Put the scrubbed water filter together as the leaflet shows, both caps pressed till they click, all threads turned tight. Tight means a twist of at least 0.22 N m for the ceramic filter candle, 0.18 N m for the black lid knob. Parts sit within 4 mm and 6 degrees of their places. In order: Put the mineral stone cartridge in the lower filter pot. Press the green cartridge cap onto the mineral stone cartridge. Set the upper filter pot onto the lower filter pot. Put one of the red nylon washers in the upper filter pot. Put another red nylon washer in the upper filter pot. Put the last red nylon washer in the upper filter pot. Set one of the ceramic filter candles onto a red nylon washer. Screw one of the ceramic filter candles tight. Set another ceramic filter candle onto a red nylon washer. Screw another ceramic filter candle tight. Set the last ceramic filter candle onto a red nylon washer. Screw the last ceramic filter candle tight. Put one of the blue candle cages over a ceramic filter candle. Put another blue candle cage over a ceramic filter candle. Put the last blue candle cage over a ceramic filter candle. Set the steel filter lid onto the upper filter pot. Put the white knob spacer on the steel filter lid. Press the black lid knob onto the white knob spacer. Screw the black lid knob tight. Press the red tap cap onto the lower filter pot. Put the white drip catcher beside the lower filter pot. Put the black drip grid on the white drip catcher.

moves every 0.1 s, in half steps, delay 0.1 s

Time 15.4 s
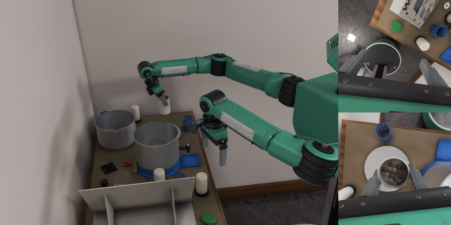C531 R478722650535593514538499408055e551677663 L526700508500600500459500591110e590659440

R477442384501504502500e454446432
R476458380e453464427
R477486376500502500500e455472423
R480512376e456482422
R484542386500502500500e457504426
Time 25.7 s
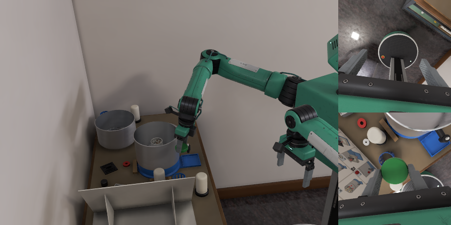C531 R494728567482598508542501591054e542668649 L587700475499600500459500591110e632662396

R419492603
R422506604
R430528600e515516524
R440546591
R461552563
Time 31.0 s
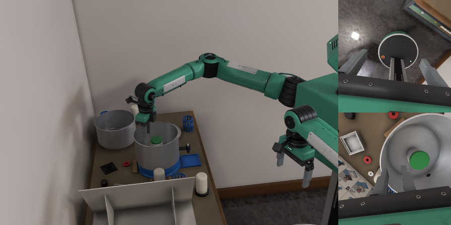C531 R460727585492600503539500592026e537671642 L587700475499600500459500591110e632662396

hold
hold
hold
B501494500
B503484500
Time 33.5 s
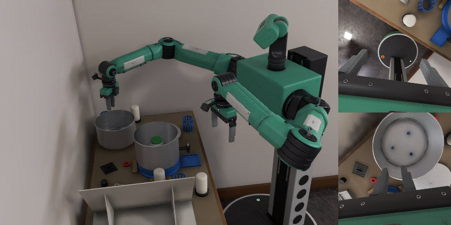C531 R411726651492600503538501592026e489671709 L539700542499600501459499591110e584662462

hold
hold
hold
R498506488
R489518478499500498500
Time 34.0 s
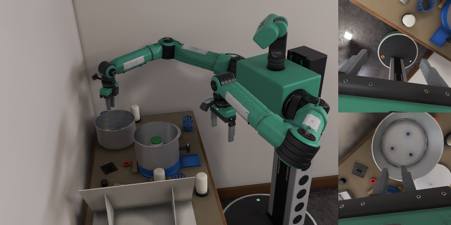C531 R411727650492600502538501592026e489671708 L539700542499600500459499591110e584662462

R478536461498498494500
R471550449499498493500
R470560445499496493500
R475560451498496494500
R484550469497498497500
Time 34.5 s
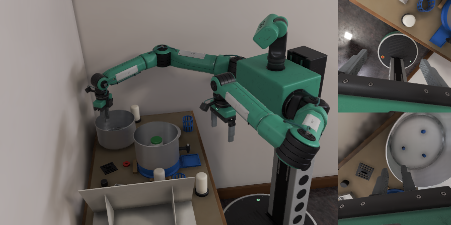C531 R403741638499600501536500593026e481677692 L538700542499600500459499591110e584662462

R494536487499500498500
R500516497
R502504499
hold
hold
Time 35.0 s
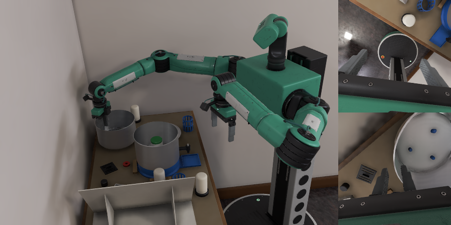C531 R402747636500600500536500593026e480680688 L539700542499600500459499591110e584662462

hold
hold
R504496502
R505496503
hold
hold
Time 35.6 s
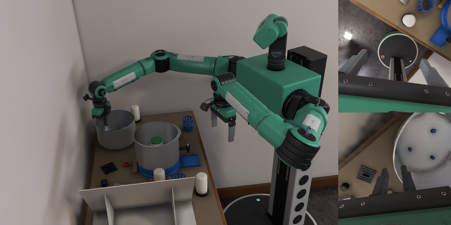C531 R402747637499600500536500593026e480680689 L539700542499600500459499591110e584662462

hold
R500514500
R500534500
R500554500
R500562500
R503554500
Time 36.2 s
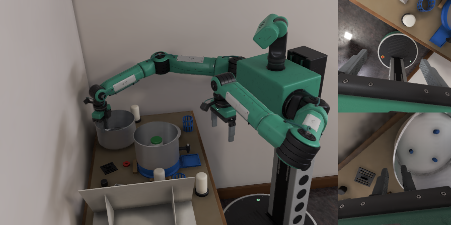C531 R402755637500600500536500593026e479685687 L539700542499600500459499591110e584662462

R503536500
R503516500
hold
hold
R502498499500500500474
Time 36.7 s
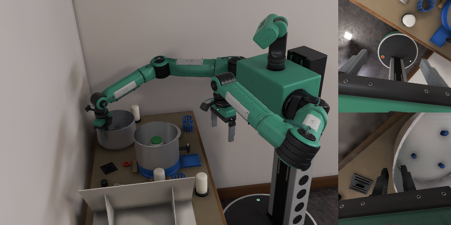C531 R402763637500600500536500593026e479688687 L539700542499600500459499591110e584662462

hold
hold
R504496499
hold
hold
hold
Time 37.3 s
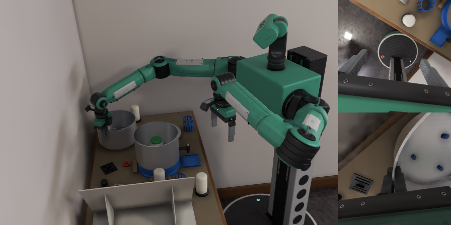C531 R401763637500600500536500593004e479688687 L539700542499600500459499591110e584662462

hold
R503496497
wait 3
R504480499
R508462501
R517436504e505464509
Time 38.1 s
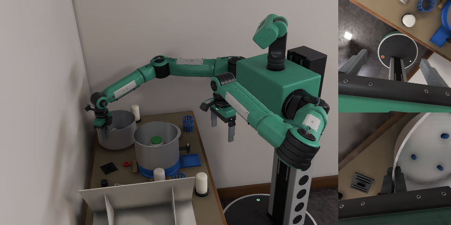C531 R402760636499600499536501593004e479686688 L538700542499600500459499591110e584662462

R528416505
R538404505
R542402504
R544404503
R545406501503502497500
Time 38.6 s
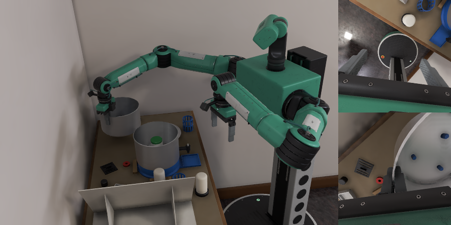C531 R410737638499600499536501593004e483675698 L539700542499600500459499591110e584663462

R550408500503510497500
R553412498503522497500
R557414494503532497500e517460517
R564416489502536499500
R571420482502540499500
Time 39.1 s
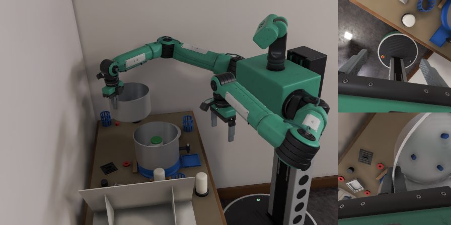C531 R424715637499600499556501583004e489665706 L538700542499600500459499591110e584662462

R578432475503542497500
R580446462503544497500
R581460451503546497500
R582478439503546497500e498474478
R577492431503544497500e492476468
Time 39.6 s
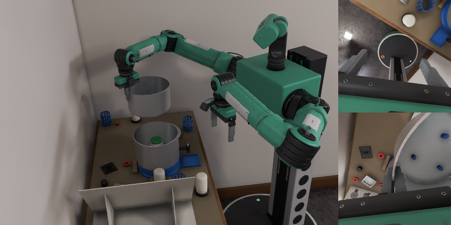C531 R444704626498600500585502553004e492659707 L539700542499600500459499591110e584662462

R568504423502542496500e486478455
R557512419502540496500
R540520420502536496500
R522522427502528496500
R502518449502520496500
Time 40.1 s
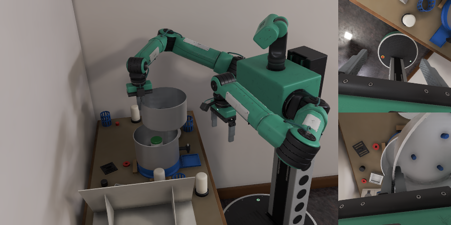C531 R456709606499600500598501521004e487655695 L539700542499600500459499591110e584662462

R490510469500512497500
R491502486499506496500
hold
hold
hold
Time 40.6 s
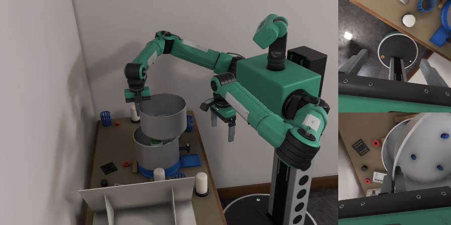C531 R454711602499600500599501515004e486655690 L539700542499600500459499591110e584662462

hold
R503496500501500494500
R496498498
R484500493
R469502487
R460502484
